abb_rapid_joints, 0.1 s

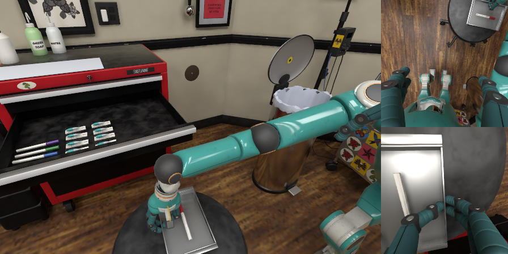R joints 101 42 -19 37 39 -88 12, 756 -338 521, 13 -4 -99, 98 -13 14, 0, tips 0 -9 145, 12 8 148, -12 8 148. L joints 158 34 -69 85 -62 106 2, 432 -75 885, 0 0 -100, 0 -100 0, 126, tips 0 75 145, 12 -74 147, -12 -74 147. Torso joints 159. Camera 834 -2 1105, -37 -74 -56, -90 44 2
T_ROB_R: MoveAbsJ [100.6,41.6,-19.3,37.2,39.4,-87.8,11.8], vmax, fine, tool0;
T_ROB_R: g_MoveTo 0.4;
T_ROB_R: Set_thumb [0.0,-9.2,145.5];
T_ROB_R: Set_index [11.5,8.3,147.5];
T_ROB_R: Set_middle [-11.5,8.3,147.5];
T_ROB_L: MoveAbsJ [157.8,34.2,-68.7,85.3,-62.5,105.8,1.9], vmax, fine, tool0;
T_ROB_L: g_MoveTo 126.1;
T_ROB_L: Set_thumb [0.0,75.1,145.4];
T_ROB_L: Set_index [11.5,-74.0,146.6];
T_ROB_L: Set_middle [-11.5,-74.0,146.6];
Set_torso [158.7];

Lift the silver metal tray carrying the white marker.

T_ROB_R: MoveAbsJ [100.5,41.5,-19.4,36.9,39.3,-87.4,11.7], vmax, fine, tool0;
T_ROB_R: g_MoveTo 0.0;
T_ROB_R: Set_thumb [0.0,1.8,139.5];
T_ROB_R: Set_index [11.5,-0.7,142.5];
T_ROB_R: Set_middle [-11.5,-0.7,142.5];
T_ROB_L: MoveAbsJ [157.8,34.1,-68.7,85.2,-62.5,105.8,1.9], vmax, fine, tool0;
